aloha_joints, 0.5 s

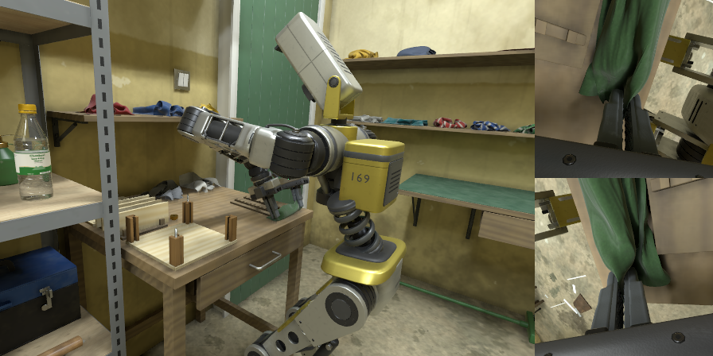R joints 97 63 -116 123 -72 80 -33, 265 -227 824, -42 13 -90, 90 -3 -43, 4. L joints 100 6 -115 102 -56 59 -7, 264 -55 825, -42 -13 -90, -90 -5 43, 5. Torso joints 336. Base. Camera -298 791 1182, 57 -79 -22, -80 -59 6
[1.742, 0.102, -2.005, 1.779, -0.971, 1.026, -0.117, 0.04, 1.701, 1.107, -2.018, 2.147, -1.255, 1.393, -0.570, 0.04, 0.336, 0.000, 0.000, 0.000]

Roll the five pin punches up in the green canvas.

[1.747, 0.106, -2.002, 1.787, -0.968, 1.028, -0.114, 0.06, 1.732, 1.103, -2.047, 2.153, -1.243, 1.384, -0.570, 0.00, 0.332, 0.000, 0.000, 0.000]
